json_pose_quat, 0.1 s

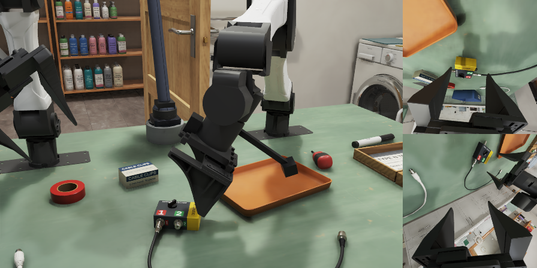R 401 -269 184, 43 57 -70, -30 82 49, 75. L 421 -40 54, -17 -47 -87, 90 -43 6, 75. Camera 956 -243 384, -88 32 -35, 34 94 1
{"right": {"position": [0.401, -0.269, 0.184], "rotation": [0.259, -0.081, 0.918, 0.288], "gripper": 0.075}, "left": {"position": [0.421, -0.040, 0.054], "rotation": [0.160, 0.822, 0.508, -0.202], "gripper": 0.075}}

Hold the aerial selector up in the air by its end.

{"right": {"position": [0.402, -0.269, 0.183]}, "left": {"position": [0.415, -0.047, 0.031], "rotation": [0.151, 0.814, 0.520, -0.211]}}
